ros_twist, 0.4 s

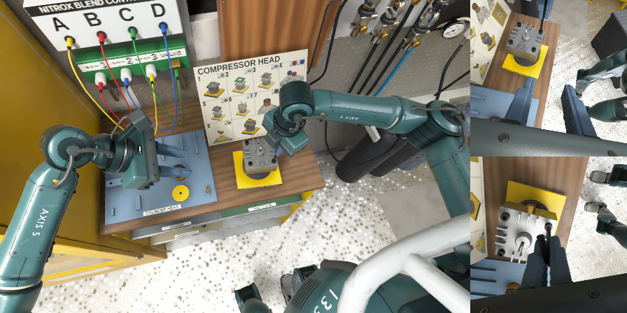R 449 -20 209, 0 1 -100, -94 -34 0, 5. L 419 220 328, -1 -71 -71, -100 2 -1, 34. Base. Camera 190 168 807, 41 -11 -91, -26 -97 0

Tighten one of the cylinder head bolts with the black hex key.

right_twist: {linear: {x: 0.003, y: 0.004, z: -0.002}, angular: {x: 0.00, y: 0.00, z: 2.02}}
right_gripper: {position: 0.000}
left_twist: {linear: {x: 0.000, y: 0.000, z: 0.000}, angular: {x: 0.00, y: 0.00, z: 0.00}}
left_gripper: {position: 0.034}
cmd_vel: {linear: {x: 0.000, y: 0.000}, angular: {z: 0.000}}
